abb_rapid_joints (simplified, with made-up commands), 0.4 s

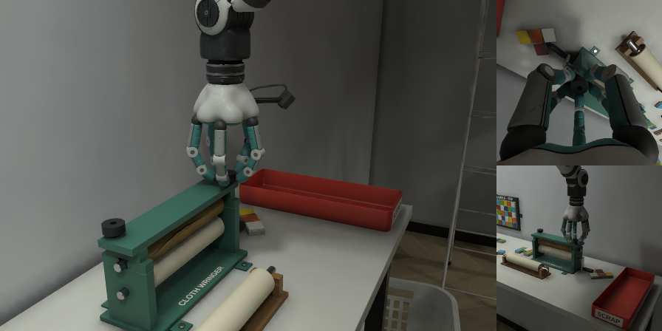R joints 11 50 81 0 49 -82, 679 -115 153, 0 0 -100, 31 95 0, 35, tips 0 -25 146, 24 -8 146, 15 20 146, -15 21 146, -24 -7 146. Torso joints 793. Camera 327 531 409, 41 -85 -32, -90 -44 0
MoveAbsJ [10.6,49.7,80.9,0.1,49.2,-82.4], v10, fine, tool0;
g_MoveTo 34.6;
Set_thumb [0.0,-25.1,146.2];
Set_index [23.8,-8.1,146.1];
Set_middle [14.8,20.4,146.1];
Set_ring [-14.8,20.8,146.5];
Set_little [-23.8,-7.4,146.1];
Set_torso [793.4];

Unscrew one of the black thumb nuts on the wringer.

MoveAbsJ [10.5,49.8,80.7,-0.1,49.4,-35.0], v10, fine, tool0;
g_MoveTo 35.2;
Set_thumb [0.0,-26.1,146.2];
Set_index [24.7,-7.9,146.3];
Set_middle [14.9,20.6,146.1];
Set_ring [-15.4,20.8,146.0];
Set_little [-23.9,-7.6,145.6];
